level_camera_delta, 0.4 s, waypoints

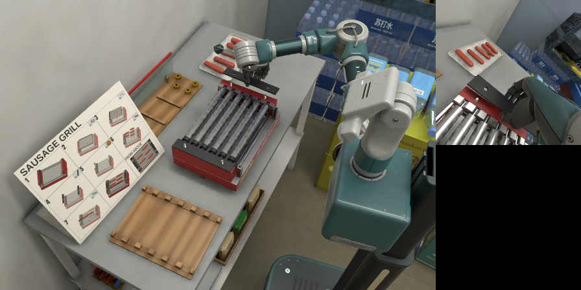R 122 1045 1104, 0 100 -1, 42 1 91, 29, tips 15 26 124, 21 70 125, 4 69 125, -12 68 122, -28 65 109. Base. Camera 1196, 1 79 61, 100 -1 0

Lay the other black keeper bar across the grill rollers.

R495509491501498498485t500520494i500488497m500494498r500496499l500500500 B500500500
